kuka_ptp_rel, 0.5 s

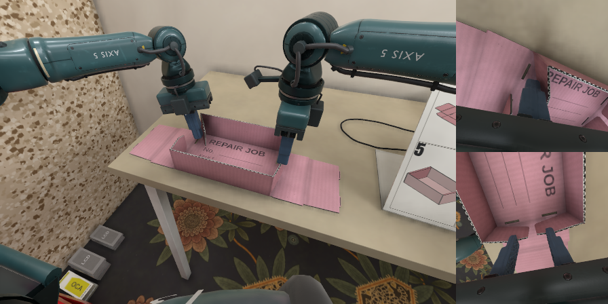R joints 107 10 -99 84 -74 86 -17, 460 12 71, 1 0 -100, 100 -3 1, 43. L joints 101 50 -100 91 -73 80 -130, 500 228 36, 0 -22 -98, 18 -96 21, 0. Torso joints 254. Base. Head 17 42. Camera 107 25 368, 71 22 -67, 30 -95 0

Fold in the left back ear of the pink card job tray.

R: PTP_REL {A1 0.04, A2 -0.08, A3 0.01, A4 0.00, A5 0.00, A6 0.03, A7 0.08}
R: GRIP(44.9)
L: PTP_REL {A1 -0.98, A2 1.34, A3 1.20, A4 -0.08, A5 0.73, A6 -0.34, A7 -1.32}
L: GRIP(0.4)
